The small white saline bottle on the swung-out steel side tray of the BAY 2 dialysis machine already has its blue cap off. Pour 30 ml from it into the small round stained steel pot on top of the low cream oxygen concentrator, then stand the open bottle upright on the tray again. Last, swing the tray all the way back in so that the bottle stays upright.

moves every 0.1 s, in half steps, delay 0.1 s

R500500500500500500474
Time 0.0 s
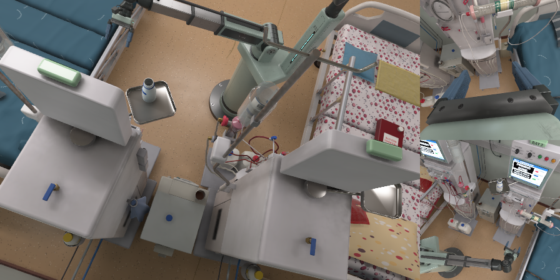C569 R445825475475559423405500531094e483798521

R504496495503500500500
R508488488506502500500
R517472475508506499500
R524454460514510499500
R533440447520512499500
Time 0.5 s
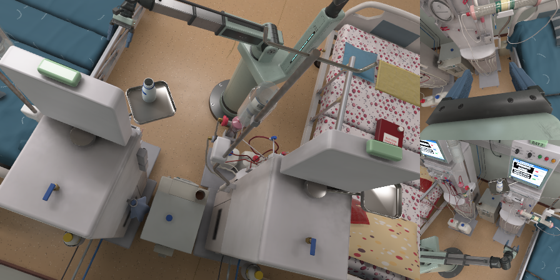C569 R447821472474563427406499533078e485795517

R538432438521512497500
R542428436518510497500
R542426436517510499500
R544424435514508499500
R544424432511506499500
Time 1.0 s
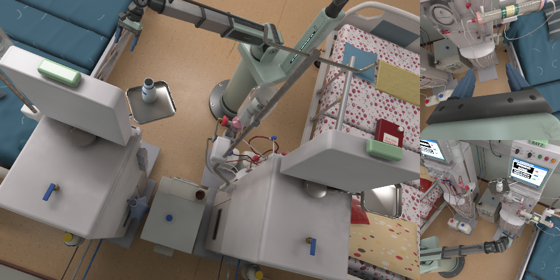C569 R458803456468575442410494542068e496773497

R544424432511506499500
R544424432510506498500
R544424435507504498500
R544426435504502498500
R544424432504502498500
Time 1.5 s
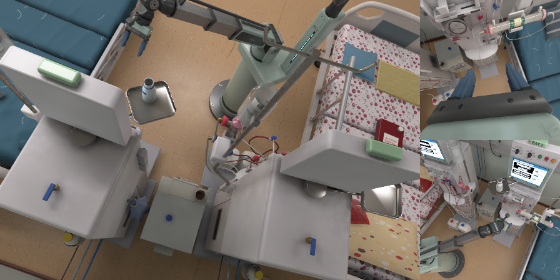C569 R469783438466580450412491546068e507753476

R544426432503502497500
R546422429
R545424430500500497500
R545426430500498497500
R545426430498498496500
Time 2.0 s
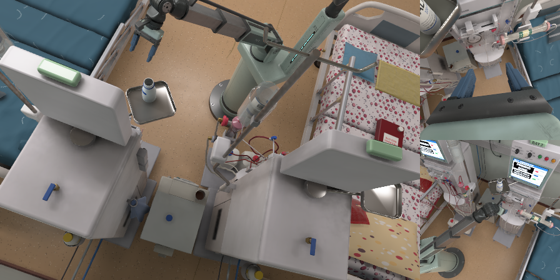C569 R481763420467582452412492547068e516734459

R543426429498498496500
R545424428497498495500
R543426426497498495500
R540428426497498495500
R536434431498498496500
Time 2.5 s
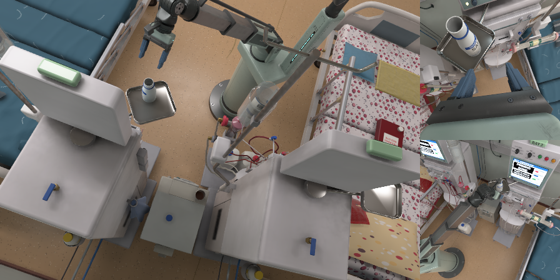C569 R492744402472582450411497546068e523715443

R529448443498498496500
R521462455497496497500
R512474471497498497500
R506486484
R502494494
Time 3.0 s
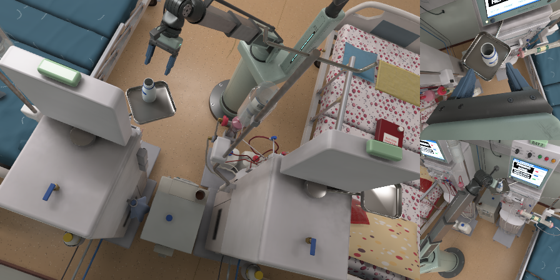C569 R498733390475582448410500544068e527703431

hold
hold
R500502500
R497508497496500502500
R495514493492500503500
R492528488485500508500
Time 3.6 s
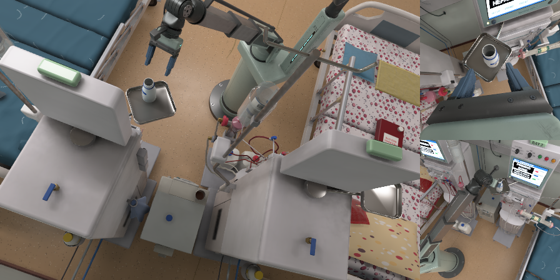C569 R498734389474581447410500544068e527703431

R490542481477500511500
R486552477471500515500
R484558473467500516500
R484556467466500518500
R482558463466500515497
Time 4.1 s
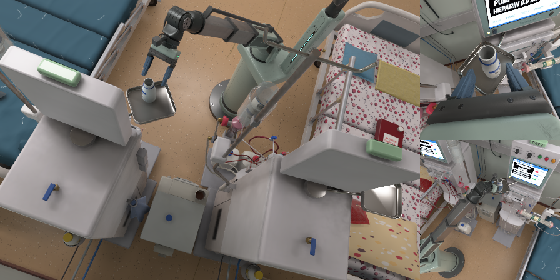C569 R494747382465560428410500544068e530728435

R480548462471500515500
R478540462477500511500
R484526467485500508500
R489516477492500503497
R496506489496500502500
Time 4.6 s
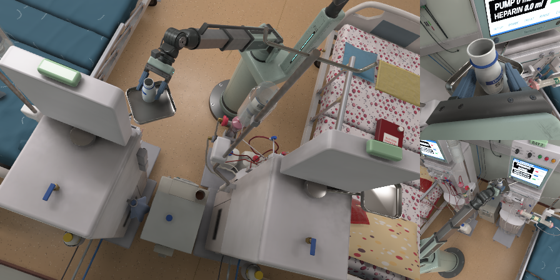C569 R490756374460543419410500544063e529744434

R497502497499500502497
R502500501500500500500
R500500500500500500497
hold
R500500500500500500497
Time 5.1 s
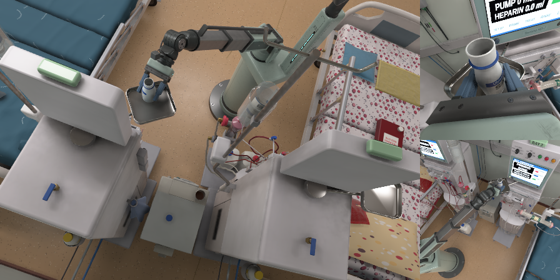C569 R489756373460542419410500544057e529746433

hold
R500500500500500500497
hold
hold
hold
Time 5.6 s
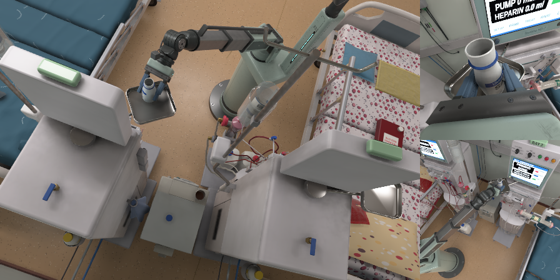C569 R489756373460542418410500544054e529746433

R500488500500500500497
R503472503
R515454513500500500497
R529446528500500500497
R554458550
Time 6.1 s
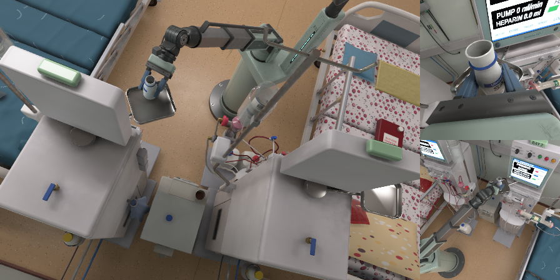C569 R491750375460542419410500544052e530741434

R574482570
R583496578
R585502577
R584514568
R579536553
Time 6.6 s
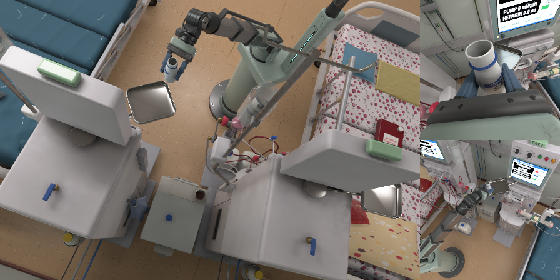C569 R511746393460542418410500544052e547738449

R556566517500496500500
R530592481500494500500
R513606458501494498500
R513604455501494498500
R508604454500494500500
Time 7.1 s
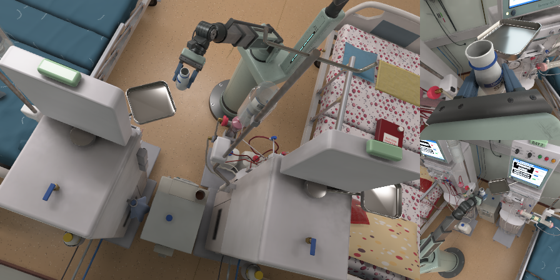C569 R522769391463542417409500540052e558760451

R510606453
R510606453500496500500
R508606454500494500500
R508602454500494500500
R508606454500494500500
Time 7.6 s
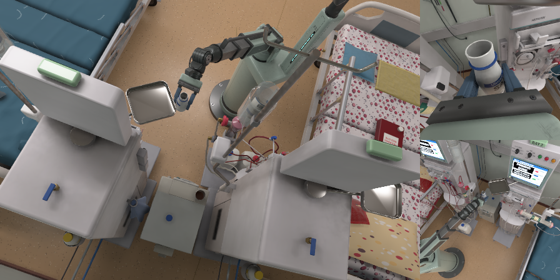C569 R524794380467542415407500536052e559779444

R508606454
R510606455501494498500
R510606453
R508604454502494501500
R510606453500494500500
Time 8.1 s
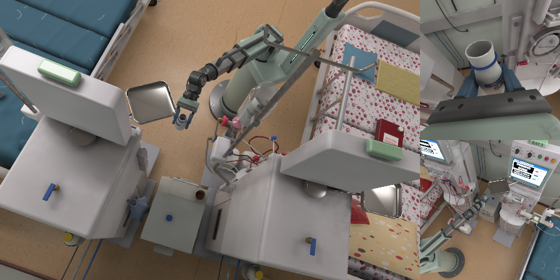C569 R526821367471542414405500533052e559803434

R508604457500494500500
R510604455500496500500
R510606453500496500500
R508602454500494500500
R507602456
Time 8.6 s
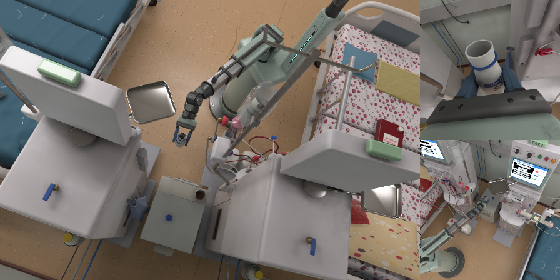C569 R528849355475542413404500528052e559827425

R510604455501494498500
R511606454501494498500
R507604456500494500500
R507604456500496500500
R508604454502496501500
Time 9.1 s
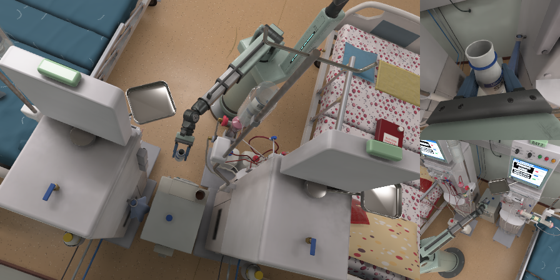C569 R530876343479542412403500523052e558850414

R510604453502494501500
R508606454500494500500
R508606454501494498500
R508602457500494500500
R510604455500492500500
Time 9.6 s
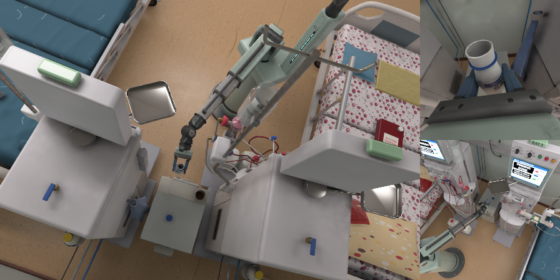C569 R532904331483542411402500518052e557874403

R507604458502492501500
R506608457500490503500
R504608461500488503500
R505606464500484506500
R500586479499476510500
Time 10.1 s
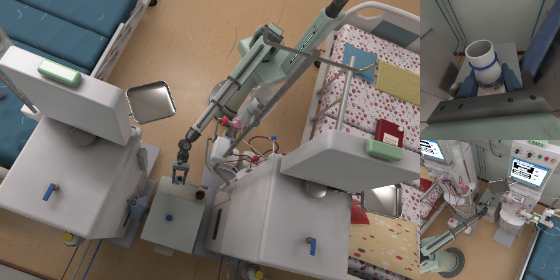C569 R534932320491542410400498509052e554899392

R499562492500470516500
R504540493499468523500
R514522483498472527500
R524514473496476531500
R533510465495480533500
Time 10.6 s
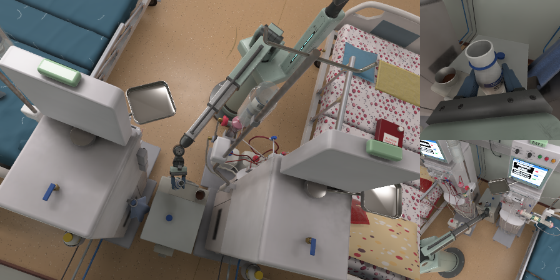C569 R536945316506540409403480485052e547914388

R536512459495480536500
R538510456495482536500
R539510452495482536500
R538508454495484533500
R534508458496486529500
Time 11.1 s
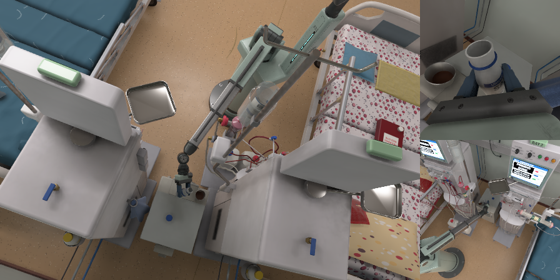C569 R545948305509539408418450471052e553917378

R529506467495490524500
R521504476495494517500
R513500485498496511500
R507500492
hold
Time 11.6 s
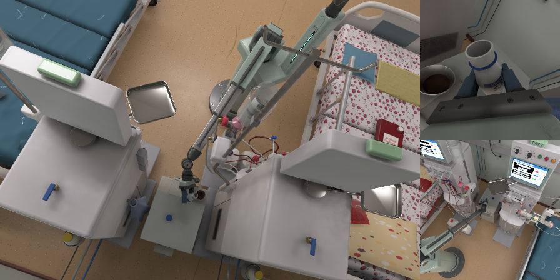C569 R551949298509537408431436467052e558919371

R500500500
hold
hold
R499500502500498503500
R502502501499496507500
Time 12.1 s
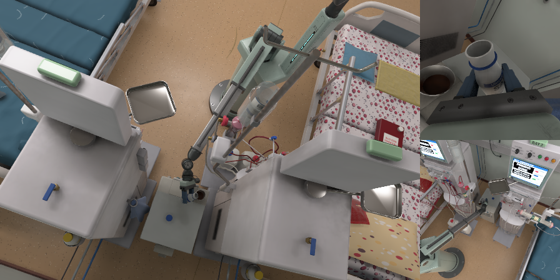C569 R551949297509537408431436467052e559919371

R502502501499496510500
R502504501498494514500
R502510501497492521500
R504518498498488527500
R507520498498488530500
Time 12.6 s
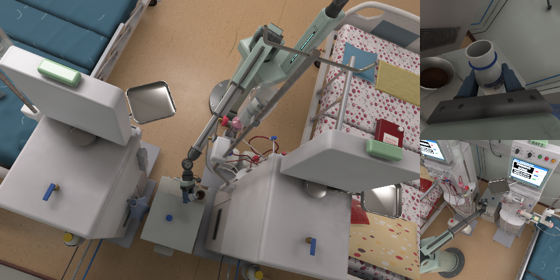C569 R552951298509537408442427465052e559921371

R507520498496486531500
R507518498497486534500
R505516497497486534500
R505512497497488534500
R504508495496488531500
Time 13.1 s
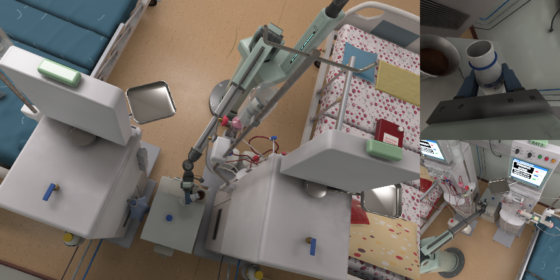C569 R553956297509538408473412461052e560925370

R505504494498486533500
R505502494496486531500
R505500494496488529500
R504500495497490524500
R503498497499492520500
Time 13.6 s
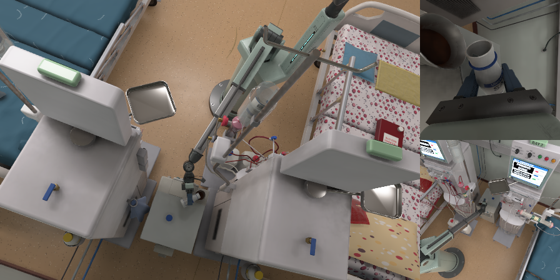C569 R554956296509537408500407462052e561926369

R501496498498494514500
R501496498498496511500
R501498498499496507500
R501498498499498504500
hold
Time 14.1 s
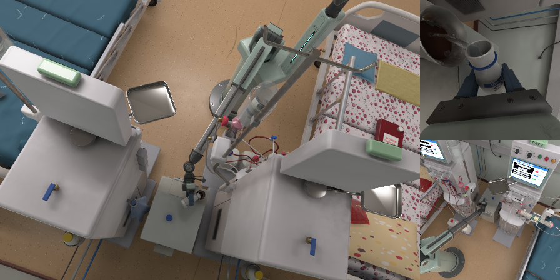C569 R555956295509537408512408464052e561926368

R500500500
hold
hold
hold
hold
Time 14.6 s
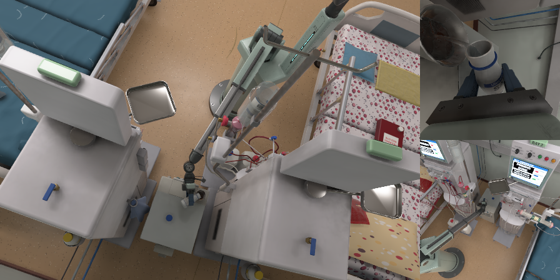C569 R555956295509537408513408464052e561926368

hold
hold
hold
hold
hold
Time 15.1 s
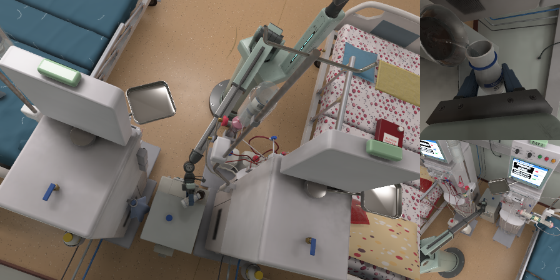C569 R555956295509537408513408464052e561926368

hold
R500500500501500498500
R499500502502504491500
R496502505502508483500
R496502507501510474500
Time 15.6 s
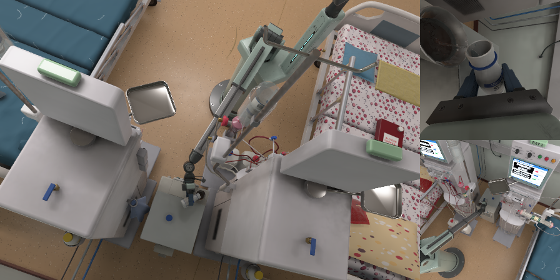C569 R555956295509538408508407463052e561926368

R496502507504512469500
R496500505503514466500
R496496505503514466500
R495494506503514466500
R495490506504514469500
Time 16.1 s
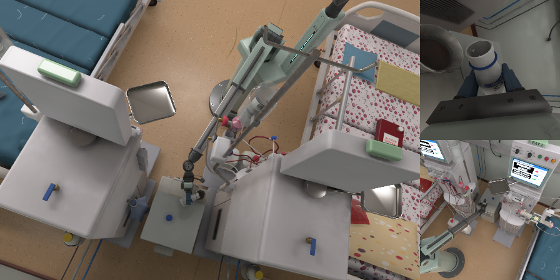C569 R553956297509537408478410462052e560926370

R495486503504514469500
R495482503502514467500
R495480503502512467500
R496478505504512469500
R496478505505512467500
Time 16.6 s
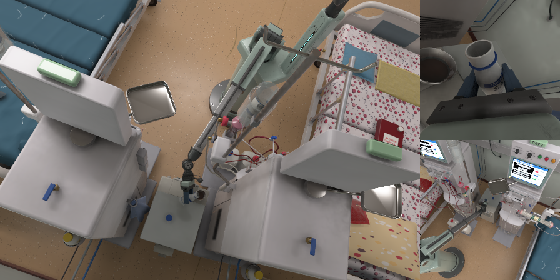C569 R552952298509537408448423464052e559923371

R496480505504512469500
R496484505502512473500
R497488503501508480500
R499494502501504490500
hold
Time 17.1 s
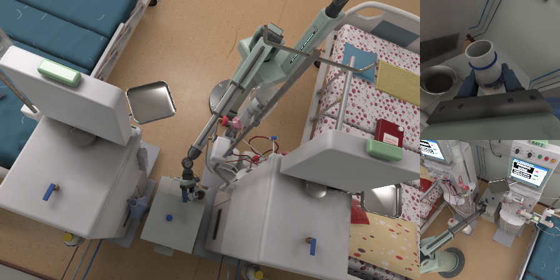C569 R551948299509538408429438467052e559918372

hold
hold
hold
hold
hold
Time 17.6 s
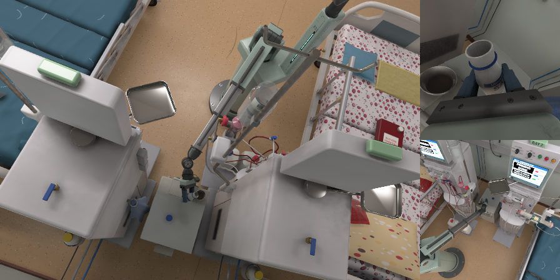C569 R551948299509538408429438468052e559918372

R495500506501502496500
R488498514501504490500
R476494527503508481500
R467492538504512474500
R459490547505514467500
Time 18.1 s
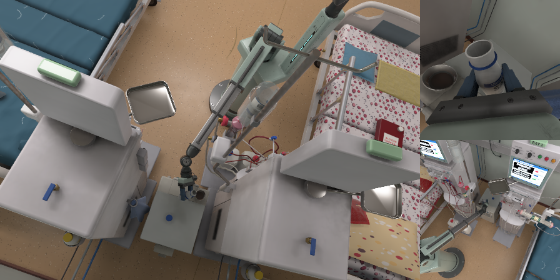C569 R548947303509538408422446470052e556918374

R458490548506516466500
R455488548506518466500
R459488544506520466500
R462488541503520466500
R471488533504522469500
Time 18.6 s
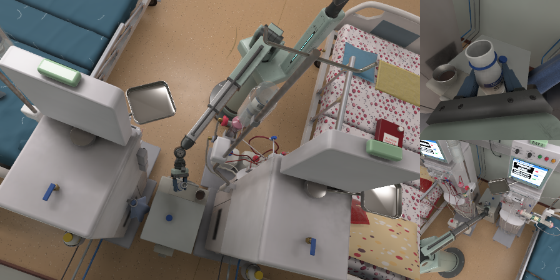C569 R537944315507540409405474482052e548914385

R479486521502526470500
R491478508504528474500
R500450506501528480500
R504416514501528487500
R503396527499524492500
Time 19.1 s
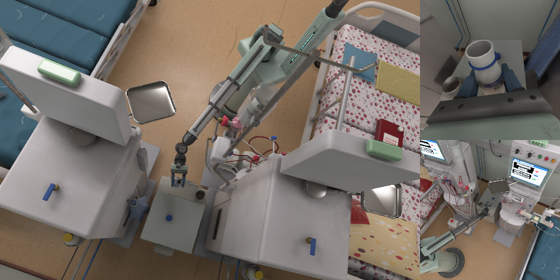C569 R534936319495541409400496504052e550908390

R499390534500516494500
R497390540500512497500
R494390540500508497500
R493392542498508499500
R492392543500506500500
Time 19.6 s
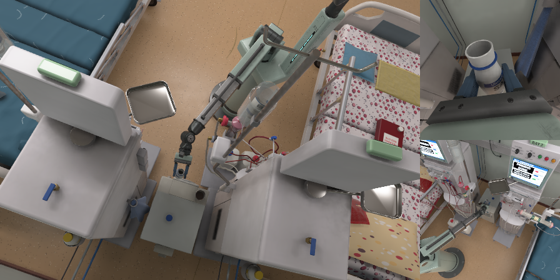C569 R533908328485542410401501517052e557883398

R494392543500506500500
R493394542498506499500
R494392543497506500500
R494394543499504502500
R493392544500504500500
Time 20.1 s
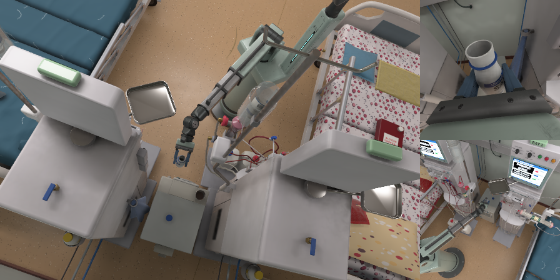C569 R532880340480542411402501522052e559858409

R490392545500506500500
R493396542498506499500
R494392543497506500500
R493392544499506502500
R492394543500506500500
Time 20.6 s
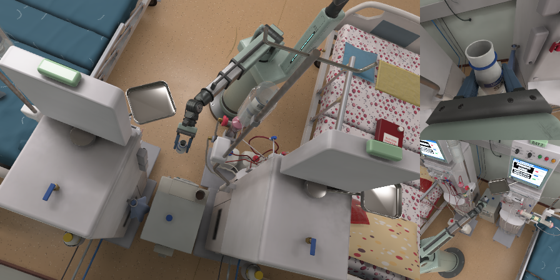C569 R530852351476541412404501527052e560834419

R492392543
R493392542498504499500
R493392544497506500500
R493392544497506500500
R492392543500506500500
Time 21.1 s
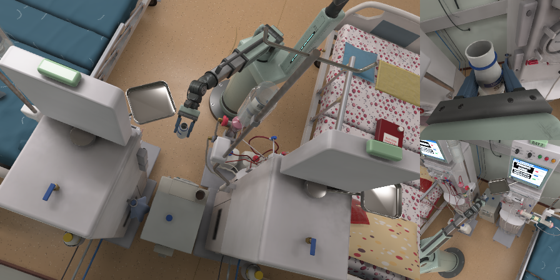C569 R528824363472541413405502532052e560811429

R493392542500506500500
R492392543
R492394543497504500500
R492392543497506500500
R494392543500506500500
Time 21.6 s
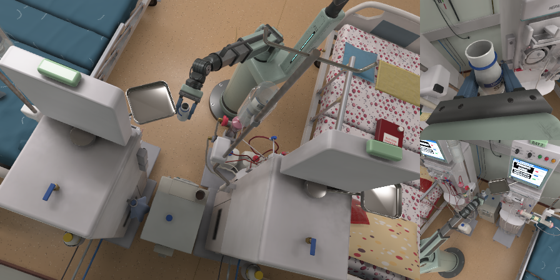C569 R526796374468540414407502536052e560787438

R493392544500506500500
R493392542
R493390544497506500500
R492392543
R493394542500506500500
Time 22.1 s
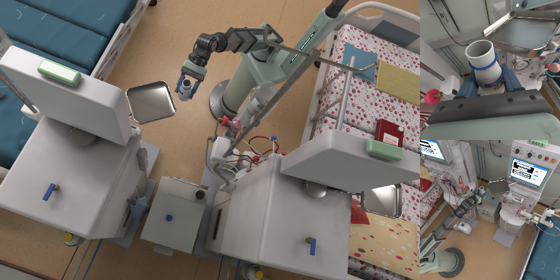C569 R524768386464540416409502540052e560762446

R487396536500506500500
R467406514
R445428481498504499500
R427458447
R420486427
